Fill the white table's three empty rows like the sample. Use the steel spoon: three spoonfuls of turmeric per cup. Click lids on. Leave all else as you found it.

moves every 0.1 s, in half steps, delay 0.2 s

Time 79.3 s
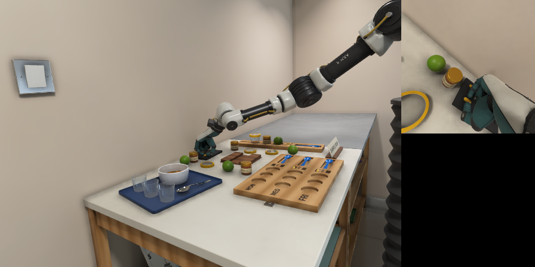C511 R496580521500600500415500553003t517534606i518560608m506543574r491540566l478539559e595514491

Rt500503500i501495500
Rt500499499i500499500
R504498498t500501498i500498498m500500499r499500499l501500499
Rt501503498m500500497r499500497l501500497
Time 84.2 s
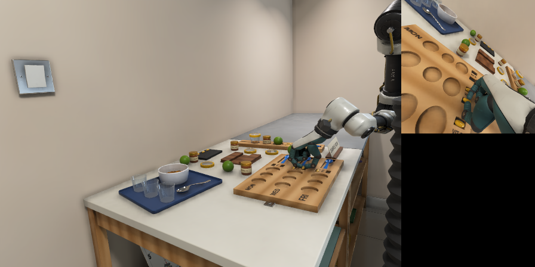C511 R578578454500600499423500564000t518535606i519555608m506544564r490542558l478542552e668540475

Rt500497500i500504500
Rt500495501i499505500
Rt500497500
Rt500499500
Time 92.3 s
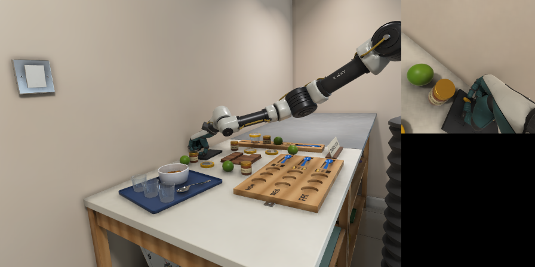C511 R487580527490599509418487555002t517535606i519559608m507544574r490540566l479539559e592525494

Rt500498500i500499499
Rt500500499i500498498m500500499r500500499l500500499
R504498498t501502499i501497498m500500497r500500497l501500497
R504488498
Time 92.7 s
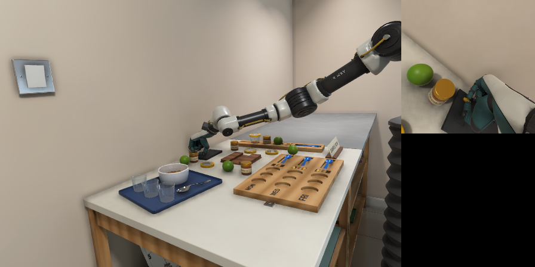C511 R487580527490599509418487555000t518535606i519556608m507544574r490540566l479539559e592525494

R504474498m500500497r500500497
R505450491501502501500t500503499i500497499m500500497r500500497l500500498
R509430481500508503500t500504499i500496499m500500497l500500498
R520422455500516500500m500500497r500500497l500500498
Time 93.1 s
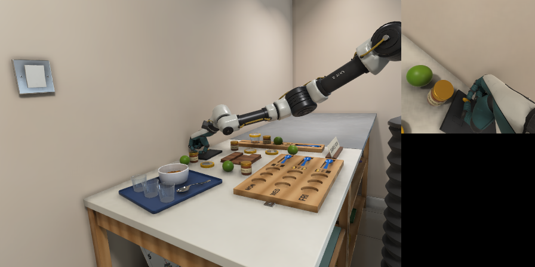C511 R487576527489599509418486556000t518535606i519555608m507544570r490540562l479539556e594522497

R529426431499524499500m500500497l500501498
R536444411499530499500t500504498m500500497r500501498l500501498
R540460401500534500500m500501498
R541478397500536500500
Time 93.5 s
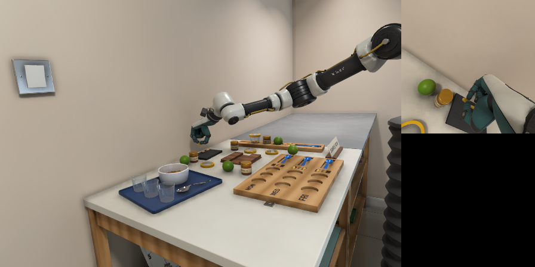C511 R491564517490599510425486565000t518535606i519555608m507544566r491540559l479540554e596516503

R540486398500534500500r499501499l500501499
R532494412499530499500
R524496433499522499500
R514498461499512499500
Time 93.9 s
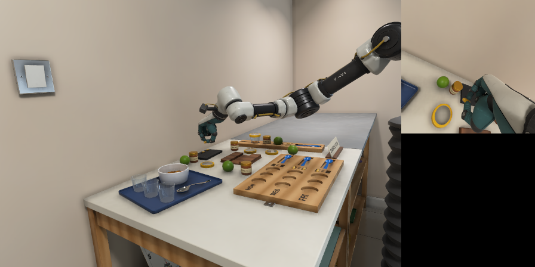C511 R499560497492599512443485581000t518535606i519555608m507545565r490541558l478541553e595526496

hold
hold
hold
hold
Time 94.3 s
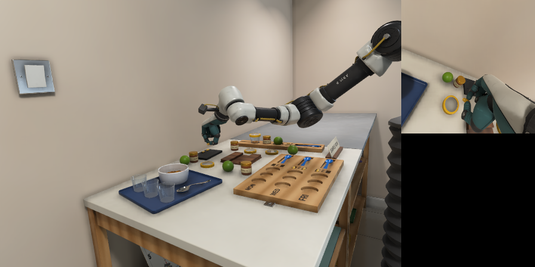C511 R501560491494599512449486585000t518535606i519555608m507545565r490541558l478541552e593533486

hold
B500500499
B499500489
B498500472
B496501455
B495501446
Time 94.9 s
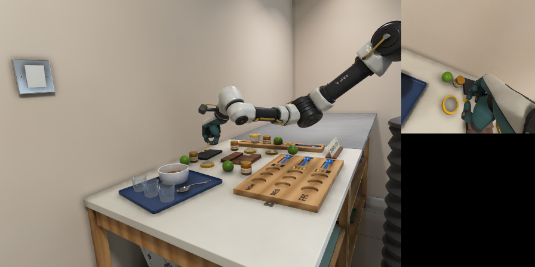C511 R502560492494599512450486586000t518535606i519555608m507545565r490541558l478541552e594533487

B496501450
B497501464
B499501483
hold
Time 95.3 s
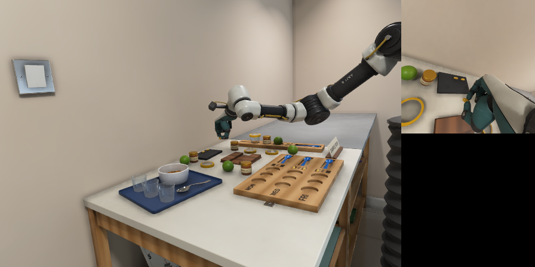C511 R518560518496599513464486592000t518535606i519555608m507545565r490541558l478541552e609533499

hold
hold
hold
hold
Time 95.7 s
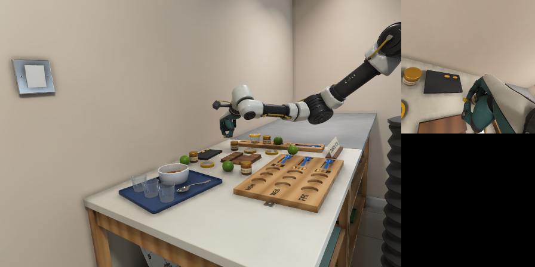C511 R520560520496599513465486593000t518535606i519555608m507545565r490541558l478541552e610533499

R522496477500494500500
R542496452500486500500
R561496428500478500500
R571496418500474500500
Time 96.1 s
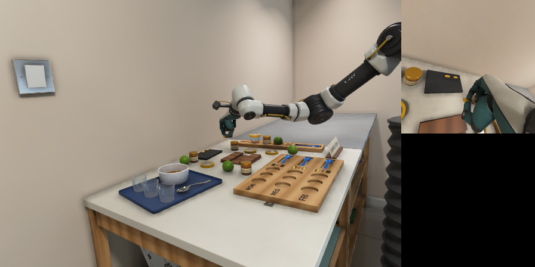C511 R521560519496599513464487592000t518535606i519555608m507545565r490541558l478541552e611533500

R576496409500472500500
R579496406500472500500
R576498407499472499500
R576498407499472499500
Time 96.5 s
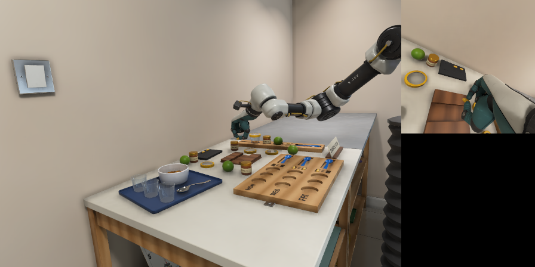C511 R534560503493599513449485585000t518535606i519555608m507545565r490541558l478541552e623532509

R576498407499470499500
R577498408500470500500
R573500410500472500500
R566502414500474500500
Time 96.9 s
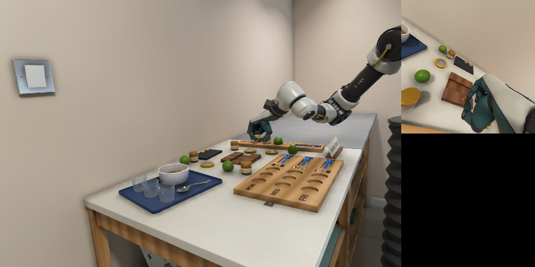C511 R549560485491599511433486573000t518535606i519555608m507545565r490541558l478541552e633539506

R547530429499482499500
R524566451
R509580473
R504568490
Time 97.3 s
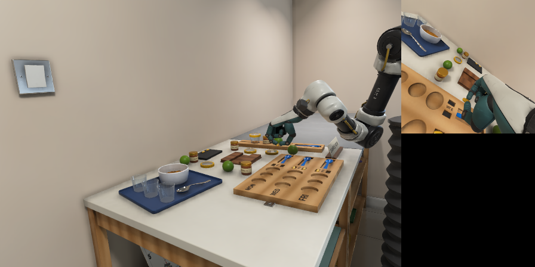C511 R562562468489599509422486560000t518535606i519555608m507545565r490541558l478541552e649558480

R501540496
R501516499
hold
hold
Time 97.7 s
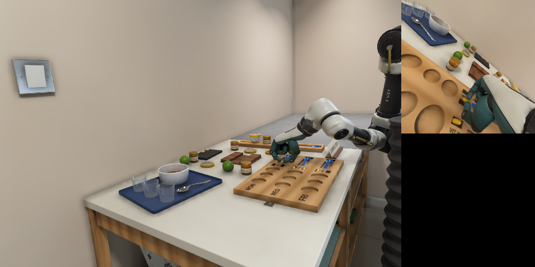C511 R563576465490599509421486560000t518535606i519555608m507545565r490541558l478541552e658561472

hold
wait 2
R497498497
R496498499
hold
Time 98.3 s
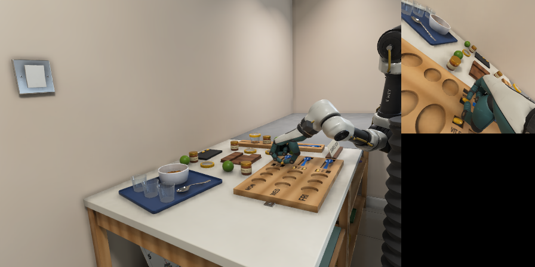C511 R563576465489599508421486560000t518535606i519555608m507545565r490541558l478541552e658561472

hold
hold
R503506500501504501500t501505497r500501499
R501514501
R501514501500504500500
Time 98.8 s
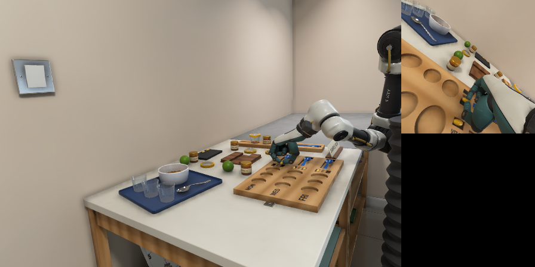C511 R563576465489599508421486560000t518535606i519555608m507545565r490541558l478541552e658560472

hold
hold
hold
Rt500502499i500498499
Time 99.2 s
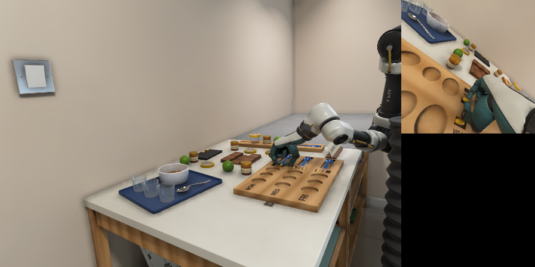C511 R563578466489599509423486562000t518536606i519555608m507545565r490542557l478541552e659560472

Rt500500501i500499500
Rt500498500i500502500
Rt500495500i499504500
Rt500495501i499505500
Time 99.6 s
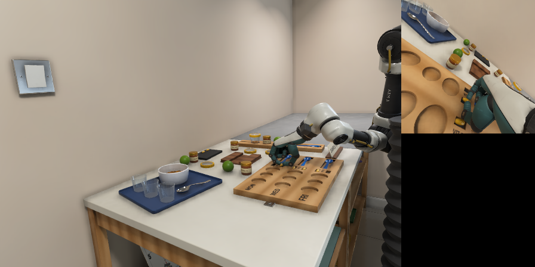C511 R563578466489599509423486562000t518535606i519555609m507545565r490542557l478541552e658560472

hold
Rt500497501
Rt500496501
R497488503t500493502i500505499m500499504r500500502l500498502
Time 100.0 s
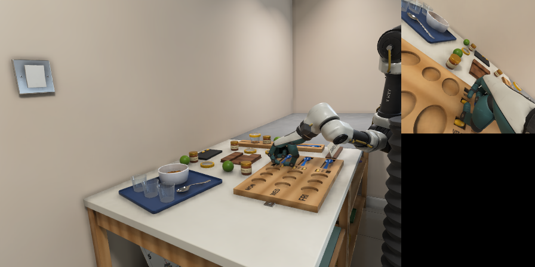C511 R563578466489599509423486562005t518533605i518560609m507545565r490542557l478541552e658560472

R488466513503500503500t499492502i500504499m500500506r500497504l500499504
R469456534506500505500t499496501m500500506r500498506
R447466557510500510500t500502500m500500505r500500504l500500502
R429484576512500511500t500504500r500501503l500500502
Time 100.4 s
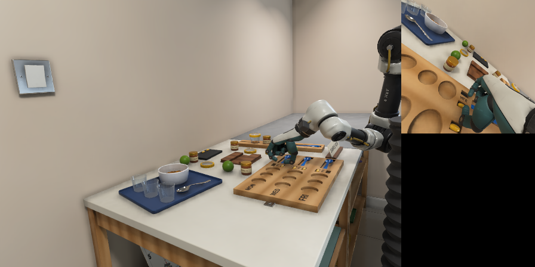C511 R561574468488599510423485562014t518525607i518564608m507544569r490540560l478540555e656560474

R422494581509500511500m500499502r500500502
R417496578506500508500r500500502
R416496572505500507500m499500501r500500502l501500501
R413494570l501500501
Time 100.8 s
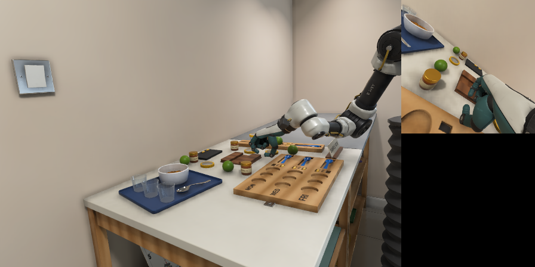C511 R547572484482597516424476560011t518529607i518564608m507544573r490540564l478540557e645549496

R411494570503500503500m500500501
R408496570l500499501
R411498567
R412496568
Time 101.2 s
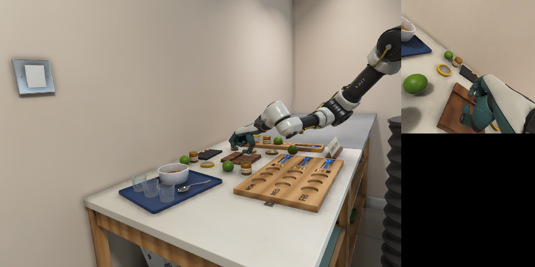C511 R528571499480596518425473560010t518529607i518565608m506543574r490541566l479540558e633538507

R411496570l501500501
R413496570
R415498571501498501500
R424500579501494501500
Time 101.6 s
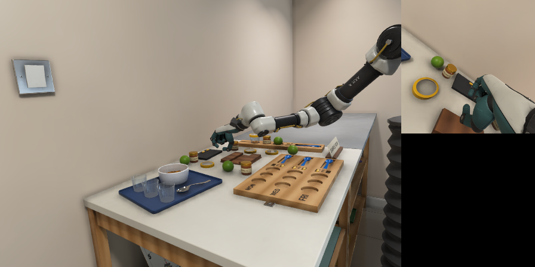C511 R510571514480596518425473560010t518529607i518565608m506543574r490541566l479539559e621536503

R437504586501488501500
R456514577501486501500
R475532550501490501500
R492536520501494501500
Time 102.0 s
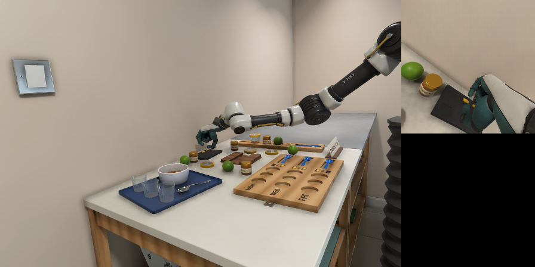C511 R495572532479596517422473556010t518529607i518565608m506543574r490541566l479539560e606533496

R499520501
hold
hold
hold
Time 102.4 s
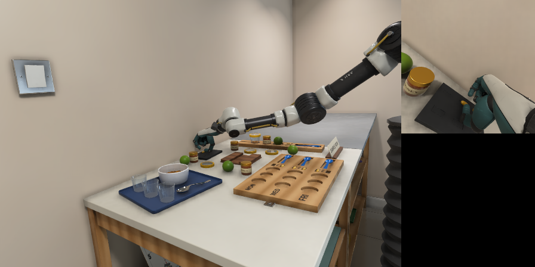C511 R492578537478596517420473553010t518529607i518565608m506543574r490541566l479539560e600531492

hold
hold
R506496497
R508496497
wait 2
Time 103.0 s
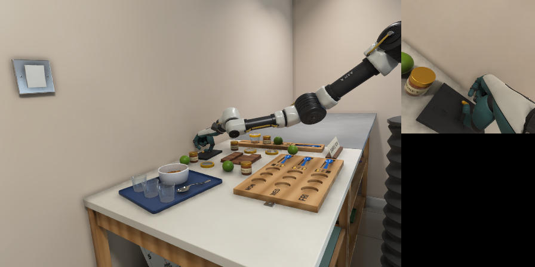C511 R493578536478596517420472553010t518529607i518565608m506543574r490541566l479539560e600531492

hold
R504504498500496500500
R507512498500494500500t500505500i500495500
hold
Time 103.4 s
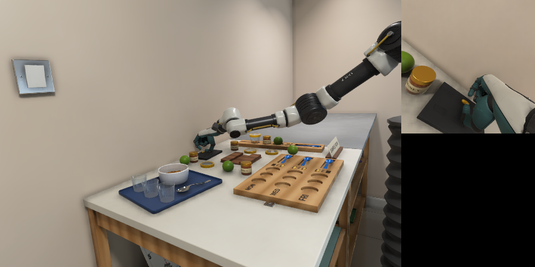C511 R493578536478596517420472553010t518529607i518565608m506543574r490541566l479539560e601531492

R507506498501498499500i500495500
Ri501495500
Rt500502500i501495500
Ri501495500
